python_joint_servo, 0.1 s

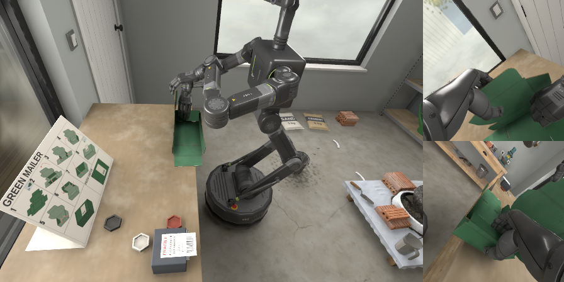R joints 39 39 -52 99 87 -56 -58, 421 -67 857, 13 23 -96, -2 97 23, 51, tips 15 15 125, 21 81 126, 4 80 125, -12 78 122, -28 79 109. L joints 79 24 -78 122 30 -100 82, 456 15 1056, 28 -2 -96, -96 6 -28, 52, tips 15 -13 124, 21 -80 125, 4 -80 125, -12 -81 122, -27 -83 109. Torso joints 333. Base. Camera 448 1030 1624, -13 -74 -66, -99 10 9
right.servo_j([0.675, 0.674, -0.906, 1.725, 1.524, -0.985, -1.004])
right.gripper.move(0.051)
right.move_thumb(0.015, 0.015, 0.125)
right.move_index(0.021, 0.081, 0.126)
right.move_middle(0.004, 0.080, 0.125)
right.move_ring(-0.012, 0.078, 0.122)
right.move_little(-0.028, 0.079, 0.109)
left.servo_j([1.377, 0.415, -1.354, 2.132, 0.531, -1.739, 1.430])
left.gripper.move(0.052)
left.move_thumb(0.015, -0.013, 0.124)
left.move_index(0.021, -0.080, 0.125)
left.move_middle(0.004, -0.080, 0.125)
left.move_ring(-0.012, -0.081, 0.122)
left.move_little(-0.027, -0.083, 0.109)
torso.move(0.333)
base.move(0.000, 0.000, 0.000)

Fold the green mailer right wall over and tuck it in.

right.servo_j([0.704, 0.656, -0.939, 1.713, 1.471, -1.013, -0.940])
right.gripper.move(0.041)
right.move_thumb(0.014, 0.020, 0.124)
right.move_index(0.021, 0.077, 0.125)
right.move_middle(0.004, 0.076, 0.124)
right.move_ring(-0.012, 0.075, 0.122)
right.move_little(-0.028, 0.076, 0.109)
left.servo_j([1.377, 0.418, -1.351, 2.112, 0.531, -1.719, 1.416])
left.move_little(-0.028, -0.083, 0.109)
